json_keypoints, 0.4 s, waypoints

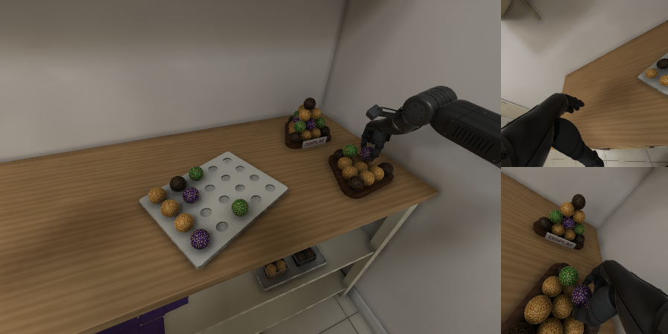R 569 -524 80, 0 0 -100, 97 -26 0, 25, tips 15 18 124, 15 71 125, 7 44 63, -10 43 56, -22 42 51. L 317 281 243, 0 0 -100, -88 -48 0, 96, tips 15 12 123, 21 -106 124, 4 -106 125, -13 -107 122, -28 -104 102. Base. Head -15 33. Camera 138 -23 452, 74 -21 -63, -25 -97 3
{"right": {"points": [569.2, -524.0, 200.0, 547.5, -518.0, 80.0, 591.1, -529.6, 80.0], "thumb": [14.9, 17.7, 124.2], "index": [15.0, 71.2, 125.5], "middle": [6.7, 44.4, 62.8], "ring": [-10.4, 43.3, 55.7], "little": [-21.9, 41.8, 51.2]}, "left": {"points": [317.2, 281.2, 362.6, 266.4, 253.2, 242.7, 368.2, 308.8, 242.6], "thumb": [15.1, 12.0, 123.1], "index": [21.1, -105.7, 124.2], "middle": [4.0, -106.2, 125.3], "ring": [-12.5, -106.9, 121.5], "little": [-28.1, -104.4, 102.2]}, "base": [0.0, 0.0, 0.000], "head": [-0.255, 0.570]}

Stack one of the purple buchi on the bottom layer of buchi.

{"right": {"points": [570.5, -521.9, 193.0, 548.6, -515.9, 73.0, 592.5, -527.5, 73.0], "thumb": [14.9, 16.4, 124.4], "index": [15.0, 72.1, 125.5], "middle": [6.7, 44.4, 62.7], "ring": [-10.6, 43.6, 55.4], "little": [-21.2, 40.9, 52.0]}, "left": {"points": [317.3, 281.1, 362.7, 266.4, 253.0, 242.7, 368.3, 308.6, 242.6]}, "base": [0.0, -0.1, 0.000], "head": [-0.257, 0.570]}
